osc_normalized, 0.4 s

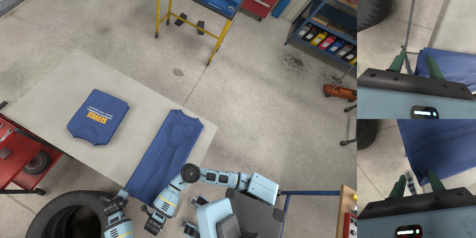R 427 86 830, -1 -26 -96, -1 -96 26, 55. L 647 106 830, 1 -27 -96, 1 -96 27, 55. Base. Camera 527 23 2043, 5 -40 -91, -88 -46 15

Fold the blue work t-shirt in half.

[-0.001, 0.006, -0.019, -0.124, -0.001, -0.001, 0.00, 0.000, 0.001, -0.021, -0.122, -0.002, -0.003, 0.01, 0.000, 0.000, 0.000]
